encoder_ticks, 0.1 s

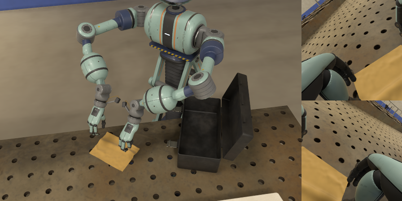R joints 97 20 -122 89 -124 48 -97, 630 -62 105, -3 0 -100, 99 12 -3, 36, tips 15 22 124, 24 72 126, 6 72 126, -10 40 66. L joints 95 26 -121 95 51 -58 96, 609 108 96, -4 -1 -100, -99 -13 4, 35, tips 15 -22 125, 23 -73 126, 6 -72 126, -10 -40 66. Torso joints 468. Camera 1162 731 1212, -54 -45 -71, -61 79 -4
3150,2281,657,3058,634,2591,946,36,15,22,124,24,72,126,6,72,126,-10,40,66,3131,2342,675,3133,2632,1385,3145,35,15,-22,125,23,-73,126,6,-72,126,-10,-40,66,468

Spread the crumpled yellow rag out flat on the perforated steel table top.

3132,2291,649,3108,591,2593,970,36,15,21,125,23,72,125,7,72,125,-10,40,67,3115,2362,668,3186,2596,1390,3146,35,15,-22,124,23,-73,126,6,-72,125,-10,-40,66,468
